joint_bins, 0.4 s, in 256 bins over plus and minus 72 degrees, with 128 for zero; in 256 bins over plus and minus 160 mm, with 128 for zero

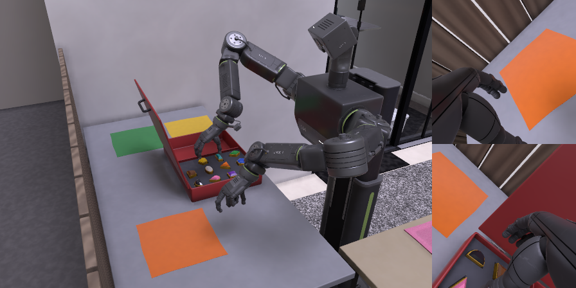R joints -49 137 37 131 -126 52 -81, 470 -171 191, 0 0 -100, 100 0 0, 70, tips 13 -2 105, 18 81 105, 3 81 105, -10 81 102, -24 81 89. L joints 111 39 -123 121 54 -62 95, 502 121 171, -1 0 -100, -100 0 1, 71, tips 12 3 105, 20 -81 105, 5 -81 105, -8 -34 55, -18 -33 50. Torso joints 731. Base. Camera 876 980 951, -30 -81 -51, -93 36 -2

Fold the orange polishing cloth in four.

128 128 128 128 128 128 128 223 128 128 128 128 128 128 128 128 128 128 128 128 128 128 128 128 128 128 128 128 128 128 224 128 128 128 128 128 128 128 128 128 128 128 128 128 128 128 128 138 146 129
